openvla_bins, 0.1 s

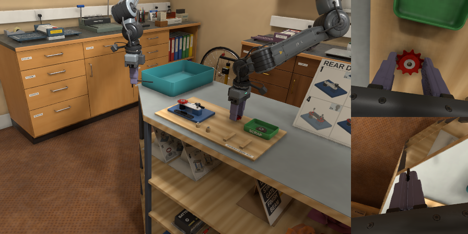R -179 -157 1204, -4 89 45, 16 -44 88, 4. L 254 -8 1160, -4 89 46, -65 32 -68, 44. Base. Camera 1409, 4 -89 -46

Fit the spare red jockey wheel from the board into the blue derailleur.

128 128 128 128 128 128 0 128 122 125 128 128 128 81 128 128 128
